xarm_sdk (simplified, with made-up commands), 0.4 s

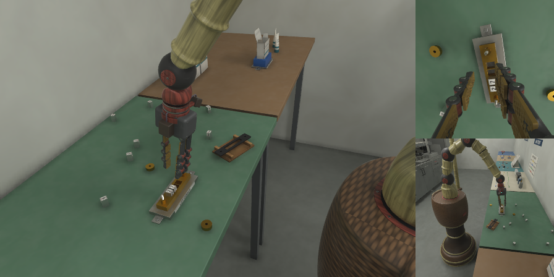R 559 215 92, 16 7 -99, -96 -23 -17, 36. Base. Camera 5 574 618, 62 -54 -57, -69 -72 -7
arm.set_servo_cartesian([559.1, 214.9, 92.5, -170.4, 1.7, -76.0])
arm.set_gripper_position(230)
base.move(0.0, 0.0, 0.0)

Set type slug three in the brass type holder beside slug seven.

arm.set_servo_cartesian([612.7, 111.0, 105.1, -160.9, 11.2, -108.7])
base.move(0.0, -0.1, 0.0)
